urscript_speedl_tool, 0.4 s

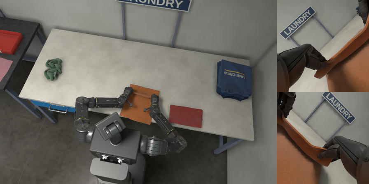R 156 1610 766, 3 85 53, 5 -53 85, 0, tips 14 33 106, 19 47 107, 4 44 107, -11 38 103, -23 40 92. L -21 1605 822, 22 85 48, -36 53 -77, 0, tips 12 -32 106, 17 -42 106, 3 -41 107, -11 -38 102, -23 -40 92. Base. Camera 2467, 2 89 45, 100 -2 0

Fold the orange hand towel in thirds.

speedl(in_tool([-0.012, 0.078, -0.032, 0.17, -0.01, 0.00]), a=5) # right
rq_move(253) # right
set_thumb([0.000, 0.000, 0.000]) # right
set_index([0.000, 0.000, 0.000]) # right
set_middle([0.000, 0.000, 0.000]) # right
set_ring([0.000, 0.000, 0.000]) # right
set_little([0.000, 0.000, 0.000]) # right
speedl(in_tool([-0.008, -0.085, -0.045, -0.18, 0.00, 0.00]), a=5) # left
rq_move(255) # left
set_thumb([0.000, 0.000, 0.000]) # left
set_index([0.000, 0.000, 0.000]) # left
set_middle([0.000, 0.000, 0.000]) # left
set_ring([0.000, 0.000, 0.000]) # left
set_little([0.000, 0.000, 0.000]) # left
set_base([0.000, 0.000, 0.000])
